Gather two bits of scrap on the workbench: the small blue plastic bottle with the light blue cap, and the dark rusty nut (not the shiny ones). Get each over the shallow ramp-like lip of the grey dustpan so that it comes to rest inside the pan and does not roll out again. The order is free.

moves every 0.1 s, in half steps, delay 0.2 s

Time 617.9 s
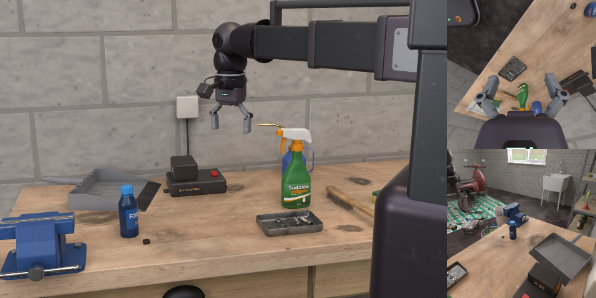C515 R507562526501600500415501553070e522513507

hold
R493500501501504503500
R482500505504512506500
R467500509504520511500
R455498512506526516500
R445496515506532520500
R440494517506538525497
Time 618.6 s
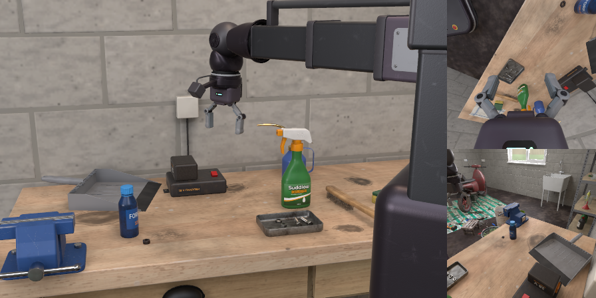C515 R501562527495600502422495562070e521513507

R435492517504540526500
R435490517503542528494
R435488517500542529500
R437486518499540530495
R440484517498540530500
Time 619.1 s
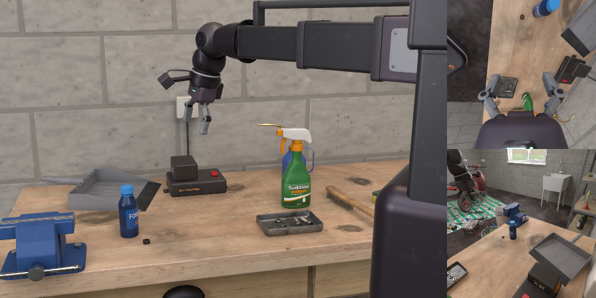C515 R485560532475596512452477585063e514513507

R442482516497540531495
R442480516494540532500
R445478515492538532496
R448476514491538533500
R448476514489536534500
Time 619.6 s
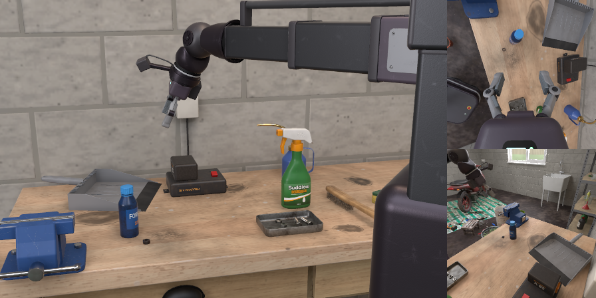C515 R469556536456587522494473596054e508513507

R452474513487536534500
R455474512487536534500
R460474511488532532500
R467476509487526529500
R475480506489520524500
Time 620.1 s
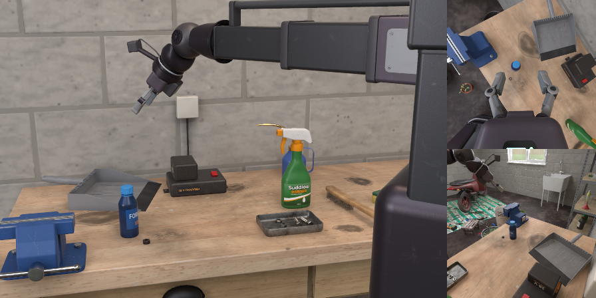C515 R455549540440574531533487593051e502513507

R482486505493514516500
R490492502496508509500
hold
hold
hold
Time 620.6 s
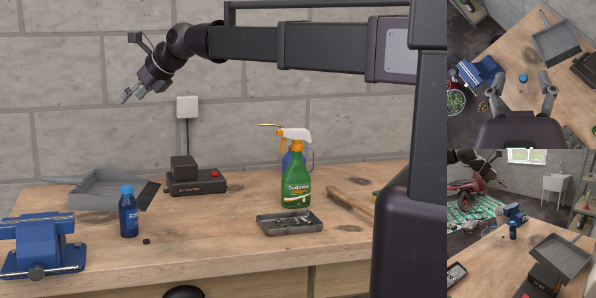C515 R450546541434566535547500588051e500513507

R500502500
R500510500e500512500
R500522500e500522500
R502534501e500534500
R500544500e499540502
R500554500e497544501
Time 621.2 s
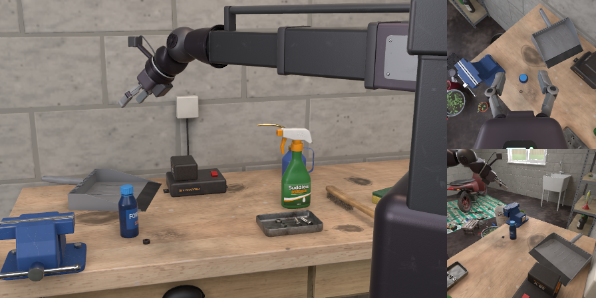C515 R450549541434566535547500588051e500516506

R500558500e495546502
R500556500e497544503
R502552501e499544502
R502550501e500544500
R500552500e500544500
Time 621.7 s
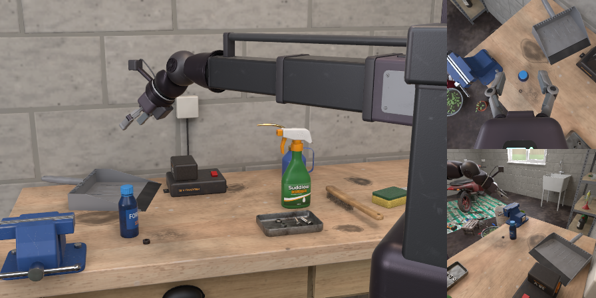C515 R450562541435568535547500588051e500528507

R500552500e497544501
R500552500e500544500
R502552501e499544502
R500552500e500544500
R500552500e498544499
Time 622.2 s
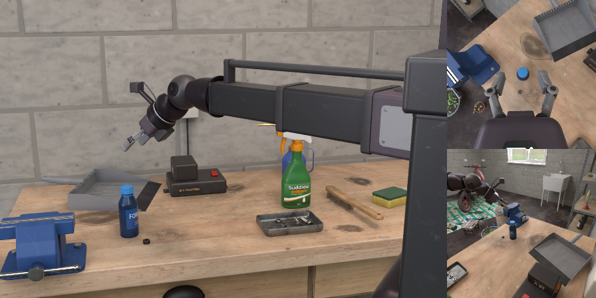C515 R450574541435568535547500588051e500540507

R500550500e500544500
R500552500e500544500
R500552500e499544502
R500550500e500544500
R502544501e503544499
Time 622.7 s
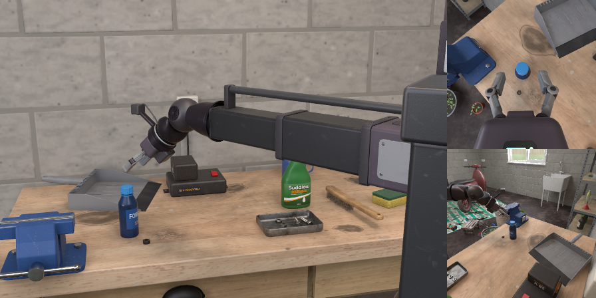C515 R450587541435568535547500588051e500553507

R502534501e503540497
R500522500e503524499
hold
hold
R499498502
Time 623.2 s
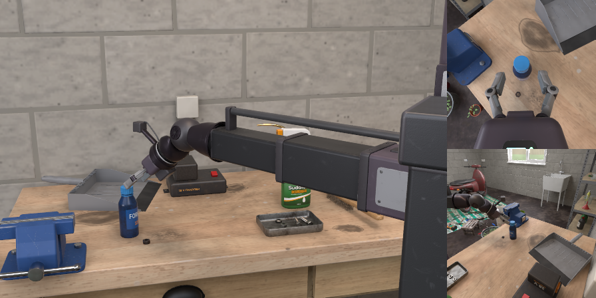C515 R450596541434566535547500588051e500563506

R493506506497500497500
R485514509495500491500
R480518511493500486500
R479518512493502486491
R483516512492502488500
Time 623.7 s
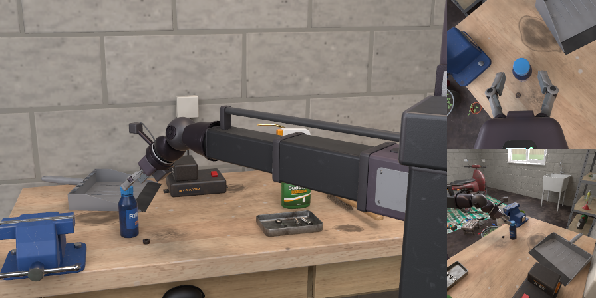C515 R448598542437570534547500588051e498563508

R487512509493500490500
R493506506496500494500
hold
hold
R502500501500500500480
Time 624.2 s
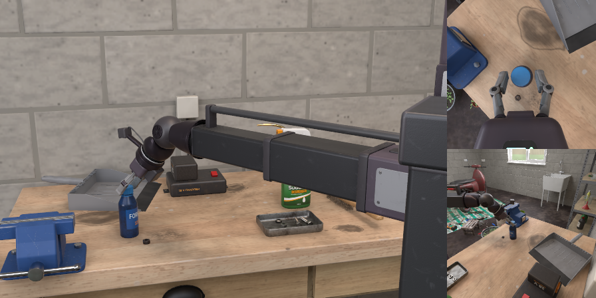C515 R444601544443577530548501588042e490563512

hold
hold
hold
hold
hold
